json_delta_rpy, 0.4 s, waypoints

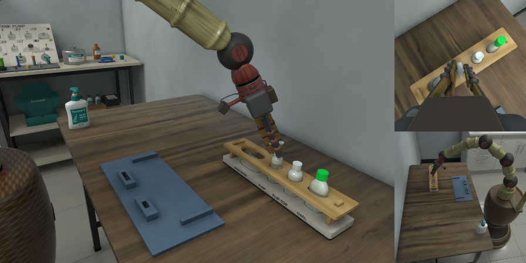R 735 -362 123, 41 -23 -88, -51 -86 -1, 20. Base. Camera 201 -801 465, 49 76 -41, 84 -53 2

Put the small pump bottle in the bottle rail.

{"arm": {"position": {"x": 0.4, "y": 0.0, "z": -6.9}, "rotation": {"roll": 0.0, "pitch": -0.1, "yaw": 0.0}, "grip": 0.12}}
